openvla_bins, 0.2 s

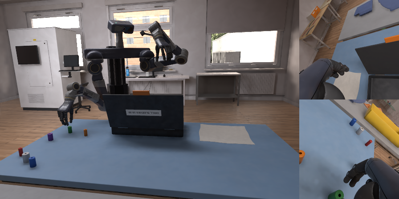R -515 145 1276, 3 98 21, -22 21 -95, 31, tips 15 24 124, 24 70 126, 6 70 125, -10 40 66, -22 39 60. L 73 -247 1255, 3 98 21, -41 -18 89, 96, tips 15 12 123, 21 -106 124, 4 -106 125, -13 -107 122, -28 -104 102. Base. Camera 470, -3 -98 -21

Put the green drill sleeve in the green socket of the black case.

128 136 131 128 128 128 83 128 128 128 128 128 128 128 128 128 128 128 128 128 128 128 128 128 128 128 128 128 255 128 128 128 128 128 128 128 128 128 128 128 128 128 128 128 128 128 128
